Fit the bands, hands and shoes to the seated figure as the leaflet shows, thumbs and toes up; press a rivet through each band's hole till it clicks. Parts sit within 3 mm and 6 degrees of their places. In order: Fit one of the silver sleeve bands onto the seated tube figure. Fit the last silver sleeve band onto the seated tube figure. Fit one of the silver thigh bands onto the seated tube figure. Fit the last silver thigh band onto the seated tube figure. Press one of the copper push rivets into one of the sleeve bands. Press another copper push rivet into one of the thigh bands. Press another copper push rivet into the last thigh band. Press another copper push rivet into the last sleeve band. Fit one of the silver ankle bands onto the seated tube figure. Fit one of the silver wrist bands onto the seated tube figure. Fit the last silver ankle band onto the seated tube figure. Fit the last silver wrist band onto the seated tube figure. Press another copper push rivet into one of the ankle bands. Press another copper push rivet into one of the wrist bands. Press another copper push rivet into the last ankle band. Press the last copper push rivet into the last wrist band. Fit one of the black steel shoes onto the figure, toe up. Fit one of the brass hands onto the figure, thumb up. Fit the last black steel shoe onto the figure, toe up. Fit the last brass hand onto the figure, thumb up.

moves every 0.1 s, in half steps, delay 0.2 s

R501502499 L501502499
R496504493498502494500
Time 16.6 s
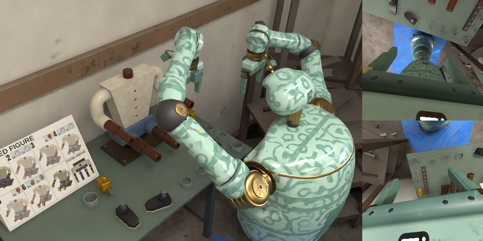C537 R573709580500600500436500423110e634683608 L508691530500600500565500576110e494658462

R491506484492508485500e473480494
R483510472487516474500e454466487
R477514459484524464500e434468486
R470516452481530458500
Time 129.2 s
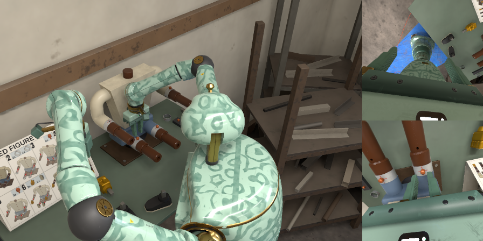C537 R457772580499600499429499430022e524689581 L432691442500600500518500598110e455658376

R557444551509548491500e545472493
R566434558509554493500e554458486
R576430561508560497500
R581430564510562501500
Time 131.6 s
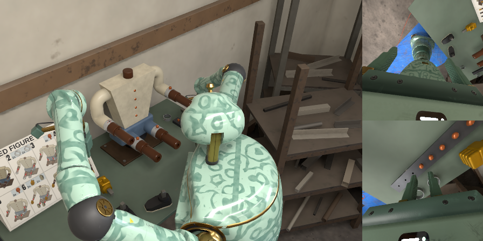C537 R528799630498600499474500597025e556696580 L432691442500600500518500598110e455658376

hold
hold
hold
hold
R500516498
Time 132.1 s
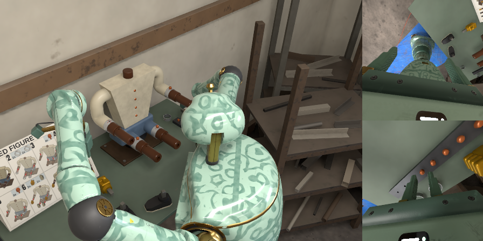C537 R527804629499600500474499596025e553700581 L432691442500600500518500598110e455658376

R502530498
R502534498
R502528500
R500522498
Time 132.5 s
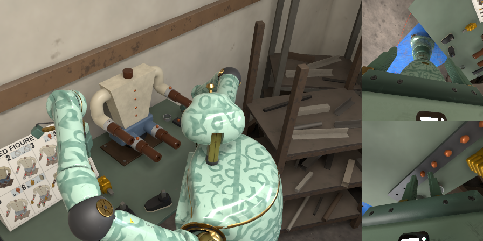C537 R527808629499600500474500596025e552702582 L432691442500600500518500598110e455658376

R500514498
R500508500
hold
hold
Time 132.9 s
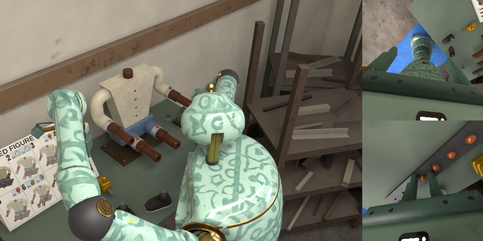C537 R527811629499600500474499596025e550705582 L432691442500600500518500598110e455658376

R500502498500500500485
hold
hold
hold
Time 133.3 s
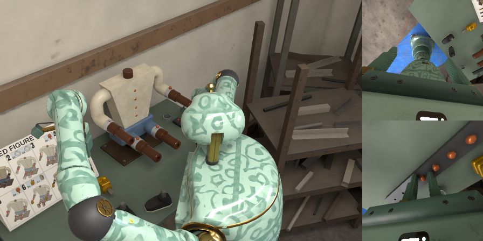C537 R527812629499600500474499596012e550705583 L432691442500600500518500598110e455658376

hold
R502502500500500500497
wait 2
R500500500
R500498500
R500480500
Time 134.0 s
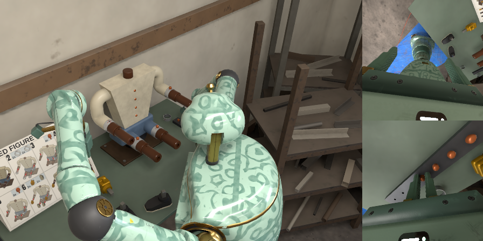C537 R527812629499600500474499596012e550705583 L432691442500600500518500598110e455658376

R502456502498500500500
R513428512496500500500
R520408518494498501500
R518390520494492501500
